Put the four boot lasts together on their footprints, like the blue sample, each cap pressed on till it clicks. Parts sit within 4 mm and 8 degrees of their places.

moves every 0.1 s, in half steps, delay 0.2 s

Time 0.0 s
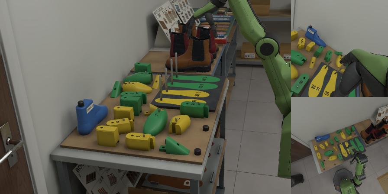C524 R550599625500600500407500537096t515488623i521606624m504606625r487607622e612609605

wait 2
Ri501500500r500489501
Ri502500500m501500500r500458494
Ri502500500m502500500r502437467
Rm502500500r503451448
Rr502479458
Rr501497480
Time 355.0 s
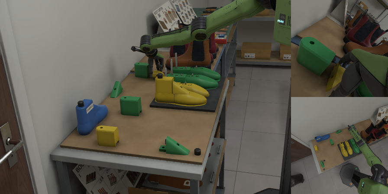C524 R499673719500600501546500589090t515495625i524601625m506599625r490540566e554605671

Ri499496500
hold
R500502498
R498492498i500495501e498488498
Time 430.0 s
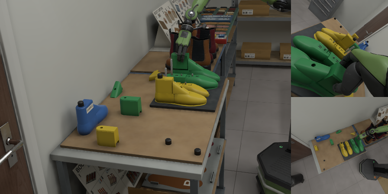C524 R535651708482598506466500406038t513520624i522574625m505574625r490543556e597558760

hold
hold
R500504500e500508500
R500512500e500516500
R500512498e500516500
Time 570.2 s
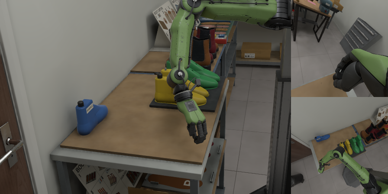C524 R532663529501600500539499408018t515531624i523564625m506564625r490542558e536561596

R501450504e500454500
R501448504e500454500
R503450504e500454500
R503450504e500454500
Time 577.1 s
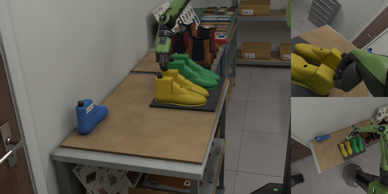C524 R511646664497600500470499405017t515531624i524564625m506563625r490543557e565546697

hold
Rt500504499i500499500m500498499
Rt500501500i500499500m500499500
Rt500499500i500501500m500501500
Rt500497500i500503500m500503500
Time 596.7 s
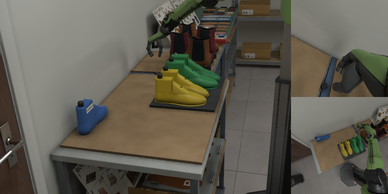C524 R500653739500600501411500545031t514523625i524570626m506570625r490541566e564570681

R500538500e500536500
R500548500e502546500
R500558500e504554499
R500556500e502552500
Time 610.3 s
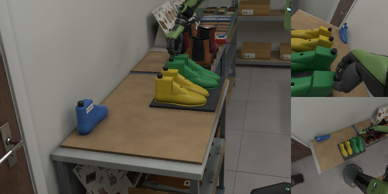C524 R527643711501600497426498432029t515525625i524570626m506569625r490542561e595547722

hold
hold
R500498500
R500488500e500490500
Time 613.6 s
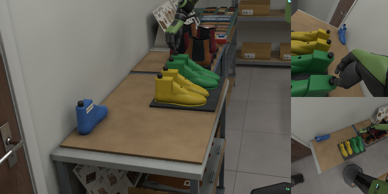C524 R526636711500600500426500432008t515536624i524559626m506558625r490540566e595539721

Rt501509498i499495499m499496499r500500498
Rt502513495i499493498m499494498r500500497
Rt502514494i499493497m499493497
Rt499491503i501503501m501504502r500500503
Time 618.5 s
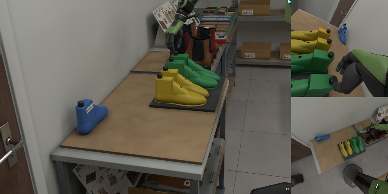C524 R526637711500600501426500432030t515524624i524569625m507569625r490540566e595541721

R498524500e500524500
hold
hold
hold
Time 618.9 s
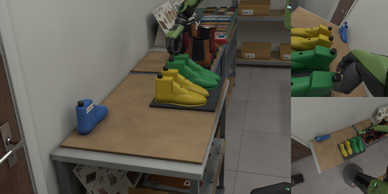C524 R526643711500600501426500432030t515524624i524569625m507569625r490540566e594546721

hold
hold
Rt500505500i500496500m500495500
hold
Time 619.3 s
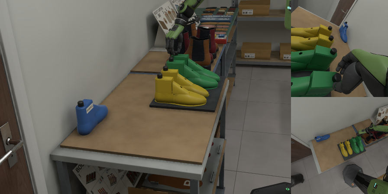C524 R526643711500600501426500432030t515524624i524569625m507569625r490540566e594545721

Ri500496500m500495500
Rt500499500i500496500m500495500
Ri500496500
Rt501501500i500501500m499500500
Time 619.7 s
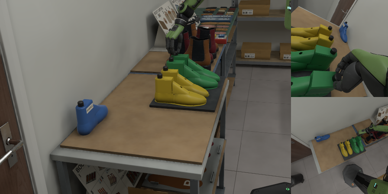C524 R526643711500600501426500432021t515527624i524564625m507563625r490540566e594546721

Rt501504500i500501500m500500499r500500498
Rr500500497
Ri500499500m500499500
hold
Rt500503499i500499500r500500499
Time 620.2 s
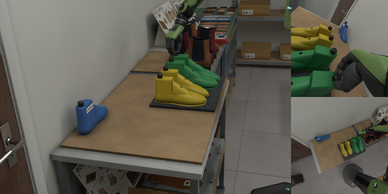C524 R526643711500600501426500432019t515528624i524563625m506562625r490540563e594546721

Ri500499500m500499500
hold
R502498498
R500492498
R500490498
R500492498
hold
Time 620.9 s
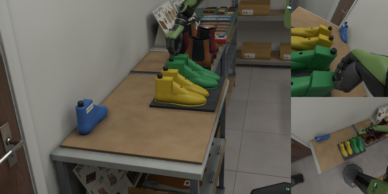C524 R526642711500600500426500432019t515528624i524563625m506562625r490540563e595544721

hold
Rt501503500
Rt500501500
Rt500499500i500501500m500501500
Rt500498500i500502500m500502500
Rt500497500i500504500m500504500
Rt500496500i500505500m500505500
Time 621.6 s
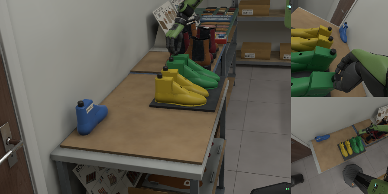C524 R526641711500600500427500432021t514527624i524563625m506562625r490540563e594544721

Rt500498500i500504500m500506500r500500501
Rt501500500r500500502
Rr500500503
hold
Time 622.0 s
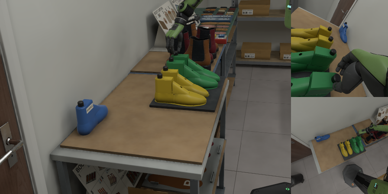C524 R526641711500600500427500432030t514523624i524569625m506568625r490540563e594544721

hold
R502496500
R502486500e500486500
R502472500e500472500
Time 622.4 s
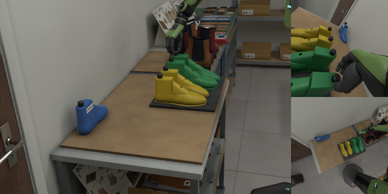C524 R526641711500600501426500432030t515524624i524569625m506570625r490540566e594544721

R500456500e500460500
R500444500e500452500
R502440498e500452500
R502446498e500454500
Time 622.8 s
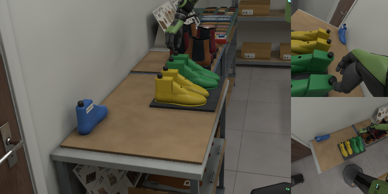C524 R526633711500600500427500432030t515524624i524569625m506570625r490540566e594536721

R504448499e500454500
R504450499e500454500
R504450499e500454500
R504454499e500456500
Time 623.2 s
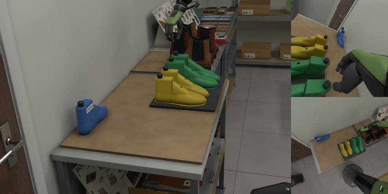C524 R526621711500600499427500432030t515524624i524569625m506570625r490540566e594526721

R504462499e500456502
R504478497e500474502
hold
R500502500
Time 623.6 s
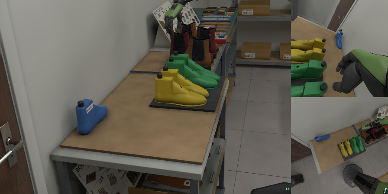C524 R526614711500600501426500432030t515524624i524569625m506570625r490540566e595517721

hold
hold
R502498498498500498500i500501500
R519500492491496496500t500491500i500509500m500509500
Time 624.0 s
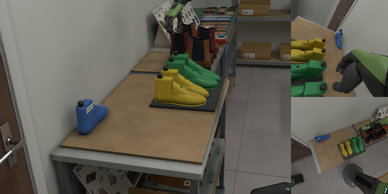C524 R526615711500600501426500432030t515524624i524569625m506570625r490540566e595518721

R537504489484490491500t500483500i500517500m500517500
R550504486479486486500t500480500i500519500m500519500
R558500483475484485500t500487500
R562494482471484485500
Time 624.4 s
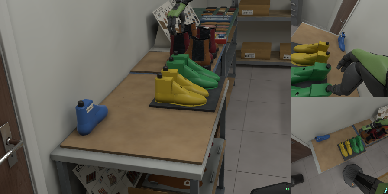C524 R533615709506599491430498428061t515509625i524585626m506585626r490540566e596519722

R562490484473484485500
R551490488477488488500
R533494492484492493500
R515496495493496495500
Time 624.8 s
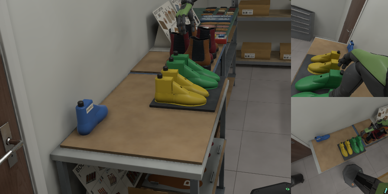C524 R546614705518595474438490422072t515503625i524590625m506591626r490540566e600523725

hold
hold
hold
hold
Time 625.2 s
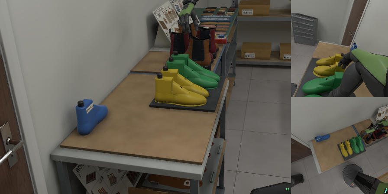C524 R548613704520594471439489422072t515503625i524590625m506591626r490540566e601523725

hold
R502500498
hold
hold
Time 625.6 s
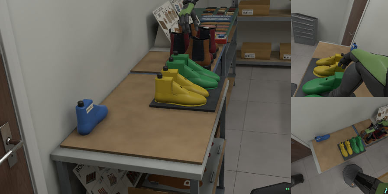C524 R548613704520594471439489421072t515503625i524590625m506591626r490540566e601523725

hold
hold
R500500500
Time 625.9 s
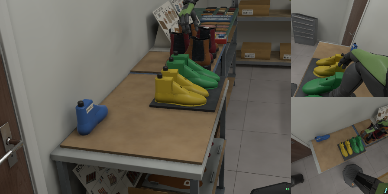C524 R548613704520594471439489421072t515503625i524590625m506591626r490540566e601523725

done
